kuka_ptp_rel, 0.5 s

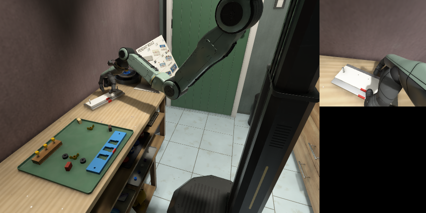R joints 18 29 84 18 -81 10, 738 -108 51, 1 38 -92, 95 -29 -11, 32, tips 20 21 136, 21 90 137, 8 54 77, -13 51 68. Torso joints 612. Base. Camera 65 713 585, 32 -78 -54, -93 -37 -2

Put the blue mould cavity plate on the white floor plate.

PTP_REL {A1 -6.69, A2 -11.41, A3 23.44, A4 -3.07, A5 -4.04, A6 3.70}
GRIP(35.4)
SET_thumb({thumb_x -0.3, thumb_y -1.0, thumb_z -0.7})
SET_index({index_x -0.2, index_y 2.3, index_z 0.0})
SET_middle({middle_x 0.0, middle_y -0.4, middle_z 8.3})
SET_ring({ring_x 0.0, ring_y -1.2, ring_z 8.3})
